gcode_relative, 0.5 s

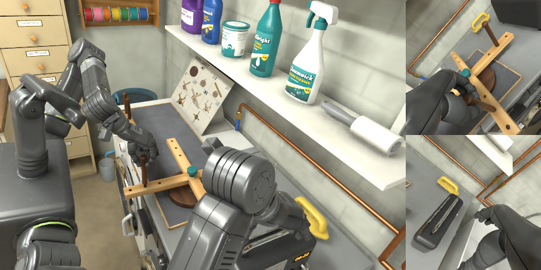R 438 -401 333, 0 0 -100, 100 0 0, 96, tips 15 -12 123, 21 106 124, 4 106 125, -13 107 122, -28 104 102. L 327 40 189, -1 1 -100, -96 27 1, 8, tips 16 -38 124, 22 -62 123, 4 -60 121, -10 -40 66, -21 -39 60. Base. Camera 167 -611 762, 41 72 -57, 89 -44 8

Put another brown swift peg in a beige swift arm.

T2 G91 G1 X-0.2 Y0.8 Z-11.4 A0.0 B0.0 C0.0 S0.0
